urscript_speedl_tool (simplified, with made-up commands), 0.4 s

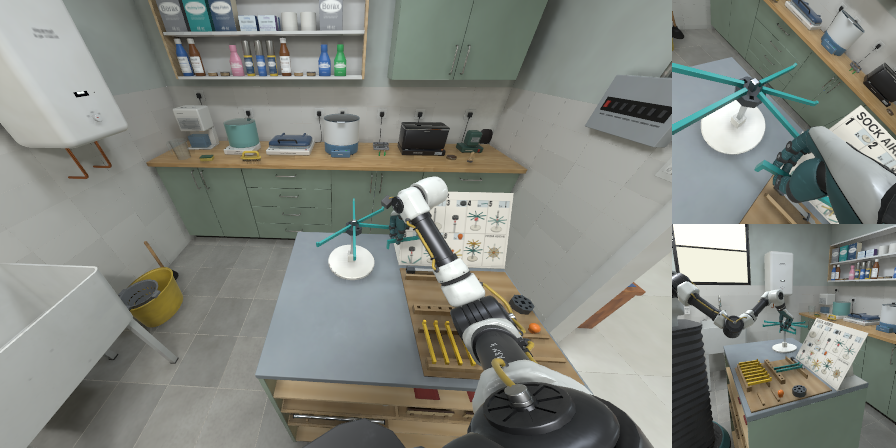R 202 492 567, -1 98 -18, -16 18 97, 4, tips 15 37 125, 24 55 126, 7 56 125, -10 42 57, -22 42 52. Base. Camera 692, 0 60 80, 100 0 0

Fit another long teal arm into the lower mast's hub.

speedl(in_tool([0.127, 0.059, -0.084, -0.23, 0.17, 1.21]), a=5)
rq_move(255)
set_thumb([0.000, 0.000, 0.000])
set_index([0.000, 0.000, 0.000])
set_middle([0.000, 0.000, 0.000])
set_ring([0.000, 0.000, 0.000])
set_little([0.000, 0.000, 0.000])
set_base([0.000, 0.000, 0.000])
